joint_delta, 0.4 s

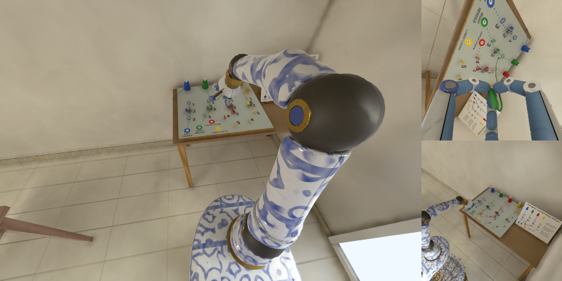R joints 28 9 31 104 -6 29 1, 612 12 1087, 62 5 -79, 78 5 62, 8, tips 0 -13 132, 10 6 132, -10 6 132. Torso joints 486. Base. Head -6 51. Camera 15 142 1504, 62 -7 -78, -11 -99 0

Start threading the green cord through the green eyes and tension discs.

R395546486348408633628498t500501499i499499499m501500500 B500500500 E501500
